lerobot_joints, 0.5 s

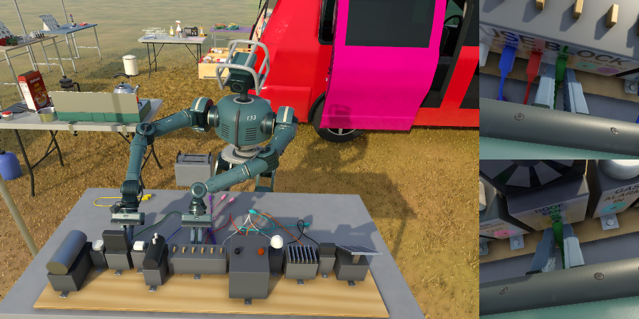R joints 90 33 -114 55 -84 31 13, 724 -268 51, 63 15 -76, 22 -97 -1, 12. L joints 87 -5 -108 52 -123 66 85, 661 -15 51, 63 16 -76, 24 -97 0, 12. Torso joints 312. Base. Camera 1350 314 894, -83 -20 -52, -25 97 2
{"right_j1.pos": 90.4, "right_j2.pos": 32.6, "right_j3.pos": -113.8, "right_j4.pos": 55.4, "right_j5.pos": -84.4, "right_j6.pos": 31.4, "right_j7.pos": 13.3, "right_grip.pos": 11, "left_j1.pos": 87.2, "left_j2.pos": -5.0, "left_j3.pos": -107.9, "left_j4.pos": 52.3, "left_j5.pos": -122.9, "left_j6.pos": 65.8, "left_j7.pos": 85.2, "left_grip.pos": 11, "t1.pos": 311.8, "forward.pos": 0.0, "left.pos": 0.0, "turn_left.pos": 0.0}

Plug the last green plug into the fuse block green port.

{"right_j1.pos": 87.7, "right_j2.pos": 28.7, "right_j3.pos": -110.7, "right_j4.pos": 47.5, "right_j5.pos": -80.8, "right_j6.pos": 31.7, "right_j7.pos": 7.2, "right_grip.pos": 0, "left_j1.pos": 85.9, "left_j2.pos": -6.9, "left_j3.pos": -107.7, "left_j4.pos": 44.9, "left_j5.pos": -122.9, "left_j6.pos": 62.5, "left_j7.pos": 81.1, "left_grip.pos": 0, "t1.pos": 311.7, "forward.pos": -0.1, "left.pos": 0.0, "turn_left.pos": 0.0}
